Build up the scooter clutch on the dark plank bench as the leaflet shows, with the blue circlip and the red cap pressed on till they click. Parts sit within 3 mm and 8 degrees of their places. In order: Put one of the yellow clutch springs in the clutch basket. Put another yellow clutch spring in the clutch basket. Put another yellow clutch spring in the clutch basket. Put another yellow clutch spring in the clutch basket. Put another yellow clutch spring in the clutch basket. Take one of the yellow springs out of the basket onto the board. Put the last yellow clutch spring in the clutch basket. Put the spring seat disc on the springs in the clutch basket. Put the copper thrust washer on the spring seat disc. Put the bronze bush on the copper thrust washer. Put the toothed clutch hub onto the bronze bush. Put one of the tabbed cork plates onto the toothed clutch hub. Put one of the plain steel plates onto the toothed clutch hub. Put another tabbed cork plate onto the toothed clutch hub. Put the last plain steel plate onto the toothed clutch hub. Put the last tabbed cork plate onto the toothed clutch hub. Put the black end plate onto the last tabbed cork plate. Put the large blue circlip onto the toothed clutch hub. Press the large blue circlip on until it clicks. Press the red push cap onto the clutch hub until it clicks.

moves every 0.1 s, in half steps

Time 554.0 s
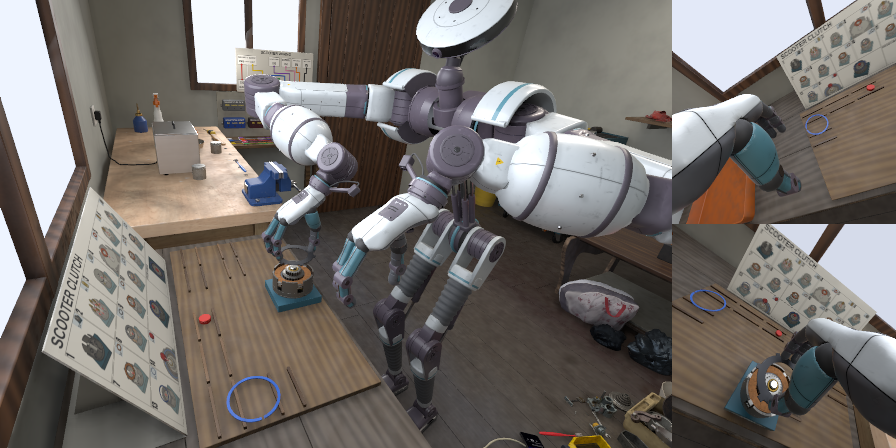C526 R483621457500600500410500456074t521511653i530603654m505607654e443540563 L521590381500600500585500553086t521495653i530389654m505389654e656545366

R497530499
R497544499e499518496
R496546500
R498538501
R501528502
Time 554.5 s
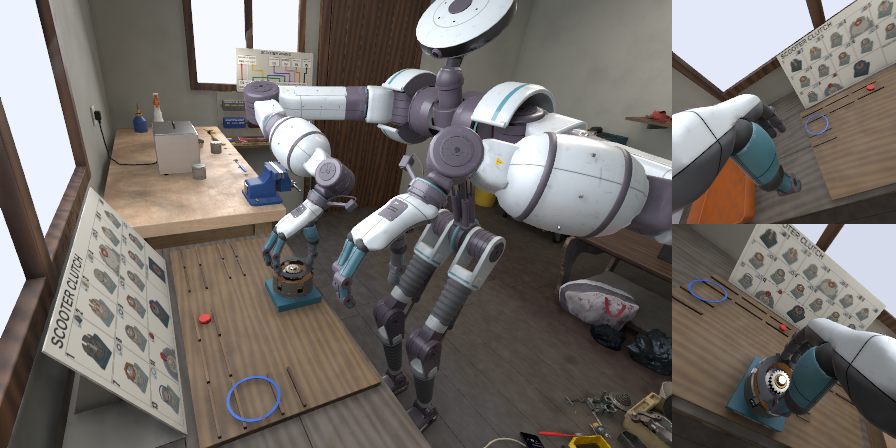C526 R482631457500600500410500456074t521511653i530603654m505607654e444545562 L521590381500600500585500553086t521495653i530389654m505389654e656546366

R500512500
hold
hold
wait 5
R500504500
R500506500
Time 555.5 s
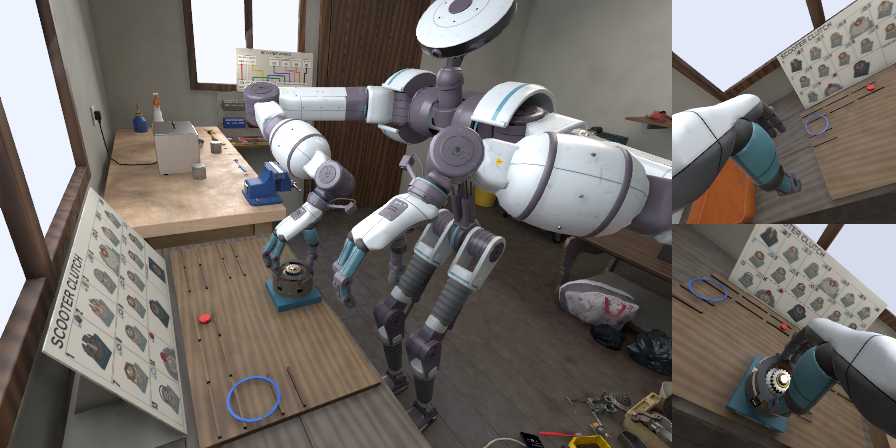C526 R482633457500600500410500456074t521511653i530603654m505607654e444546562 L521590381500600500585500553086t521495653i530389654m505389654e656546366

R501510502
R500510500
R500512500
R500512500
R500498500
